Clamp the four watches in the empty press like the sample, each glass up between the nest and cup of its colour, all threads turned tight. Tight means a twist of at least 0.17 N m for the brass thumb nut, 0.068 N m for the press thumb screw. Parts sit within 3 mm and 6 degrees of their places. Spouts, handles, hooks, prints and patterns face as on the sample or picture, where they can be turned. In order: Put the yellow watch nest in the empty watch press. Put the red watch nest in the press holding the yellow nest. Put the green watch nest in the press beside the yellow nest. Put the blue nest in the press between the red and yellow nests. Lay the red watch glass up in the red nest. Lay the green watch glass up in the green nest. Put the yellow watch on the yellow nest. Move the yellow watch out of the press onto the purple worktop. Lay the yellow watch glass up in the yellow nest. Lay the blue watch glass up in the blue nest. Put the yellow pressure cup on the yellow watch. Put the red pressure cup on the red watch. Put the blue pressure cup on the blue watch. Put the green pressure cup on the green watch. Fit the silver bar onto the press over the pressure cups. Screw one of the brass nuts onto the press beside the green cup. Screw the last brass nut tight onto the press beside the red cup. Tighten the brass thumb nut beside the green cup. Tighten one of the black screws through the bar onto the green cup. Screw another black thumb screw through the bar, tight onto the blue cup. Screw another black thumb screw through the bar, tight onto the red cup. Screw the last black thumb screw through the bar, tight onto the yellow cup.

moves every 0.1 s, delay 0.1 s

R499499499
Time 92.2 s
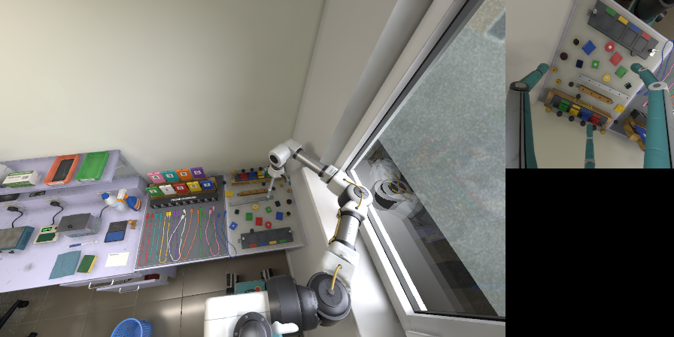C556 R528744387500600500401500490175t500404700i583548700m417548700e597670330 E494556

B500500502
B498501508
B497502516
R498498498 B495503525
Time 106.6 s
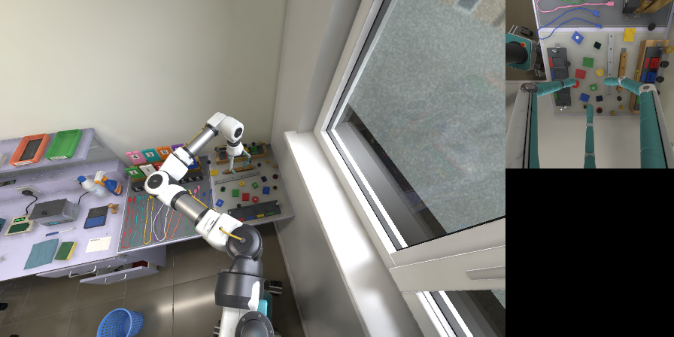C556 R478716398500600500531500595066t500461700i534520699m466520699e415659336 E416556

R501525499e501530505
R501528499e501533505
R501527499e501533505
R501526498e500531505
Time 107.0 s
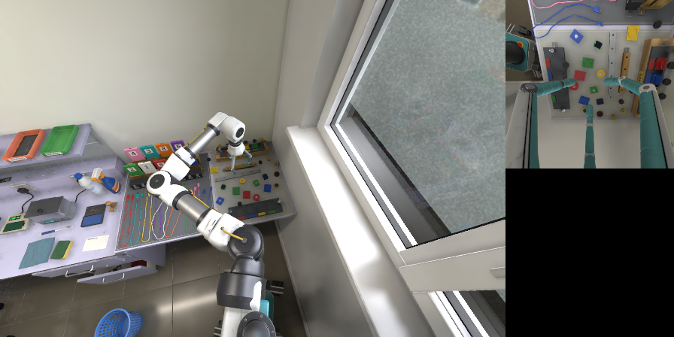C556 R480716398500600500531500595066t500461700i534520699m466520699e416659336 E416556

R501527498e500532505
R501528498e500533505
R501525499e500531506
R501526499e500532506
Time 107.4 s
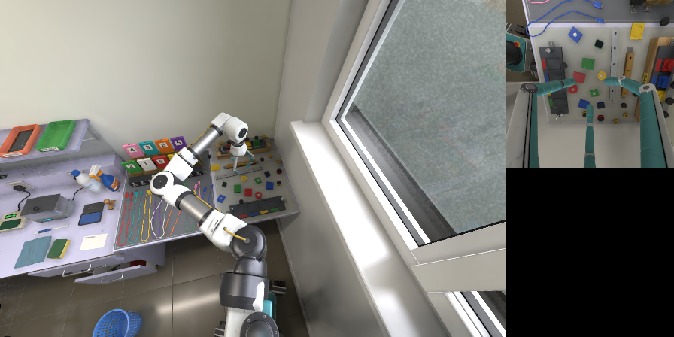C556 R483716398500600500531500595066t500461700i534520699m466520699e419660337 E416556

R501526499e499532506
R501528498500500499500e499534506
R501527499e499534507
R501527499e498534507
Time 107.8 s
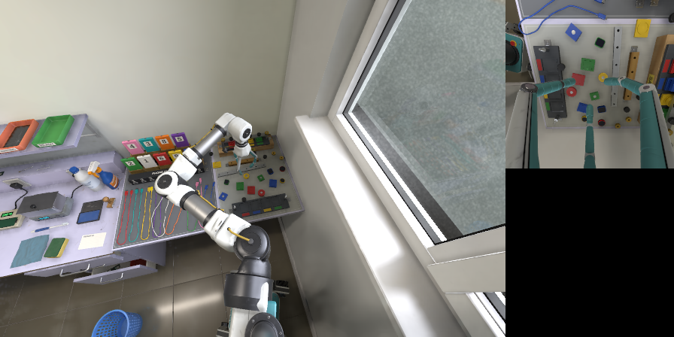C556 R488716398501600500531500595066t500461700i534520699m466520699e423662337 E416556

R501527499500500500500e499535508
R501527498e499533508
R501525498e499532509
R501521499e499531510
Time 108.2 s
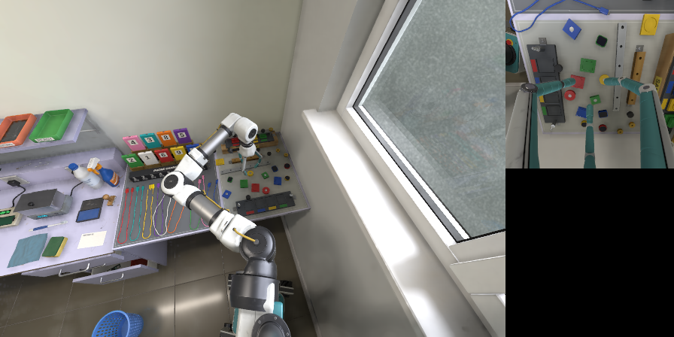C556 R495716397501600500531500595066t500461700i534520699m466520699e429663338 E416556

R501516499e499526509
R501510499500500501500e501518508
hold
hold
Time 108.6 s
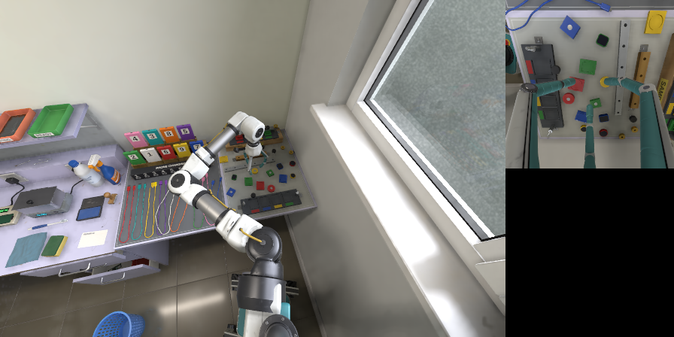C556 R501714396500600500531500595066t500461700i534520699m466520699e434663340 E416556

hold
hold
R498499501500503500500t500502500i498499500m502499500e499497500
R494499504500507500500t500507499i492496499m508495499e497490498
R482500513500516500500t500503500i497498500m503498500e494478495
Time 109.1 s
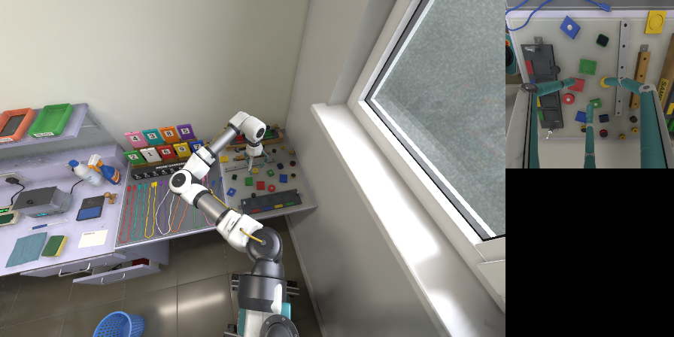C556 R500714396500600500532500595064t500462700i533519699m467519699e434661340 E416556

R470503523500524500500t500499500i501501500m498501500e493471493
R455509535500531500500e493477492
R445515543501535500500e496490495
R438521548501537500500t500499500e500502500
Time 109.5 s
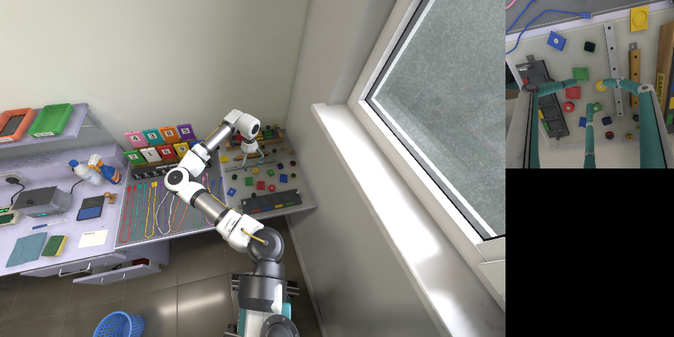C556 R491715404500600499555501584062t500463700i532519699m467519699e432654337 E416556

R435525550501537500500e504508505
R434527550501537500500
R436527549501537500500
R442528544501537501500
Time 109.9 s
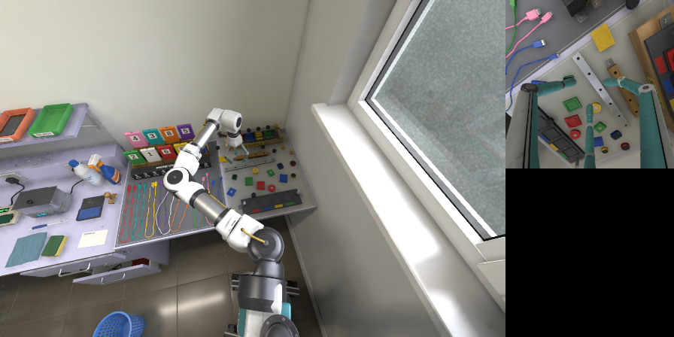C556 R471723420501600499583500556063t500462699i532519699m467519699e433656339 E416556

R452528537501534501500
R467527525501527501500
R480525515501518501500
R491518506502510501500
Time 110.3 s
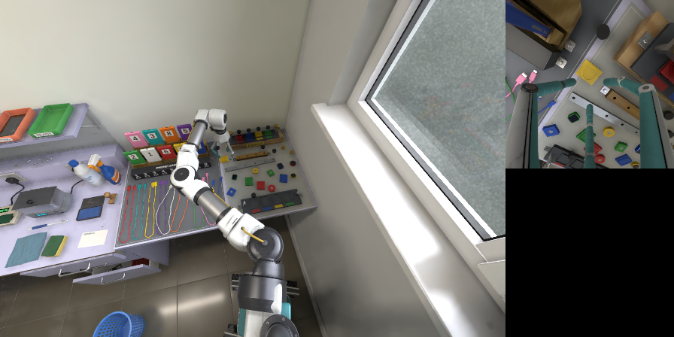C556 R456733431501600499597499525063t500462699i532519699m467519699e437660343 E416556

R497512501
hold
hold
hold
